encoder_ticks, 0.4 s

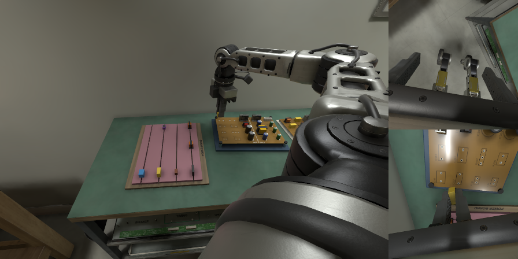R joints 84 88 -89 85 -89 85 -61, 367 -549 907, 0 1 -100, -85 52 0, 10. L joints 105 37 -91 111 -76 93 -106, 388 113 1022, 0 0 -100, 0 -100 0, 110. Torso joints 392. Base. Head -50 40. Camera 94 -66 1275, 49 -59 -64, -77 -64 0
3000,3047,1037,3021,1031,3012,1353,10,3243,2467,1013,3310,1185,3108,847,110,392,0,0,2048,1478,2499

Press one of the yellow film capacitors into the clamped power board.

2961,3076,1025,2929,1049,2964,1438,0,3243,2467,1013,3310,1185,3108,847,110,392,0,0,2048,1478,2499
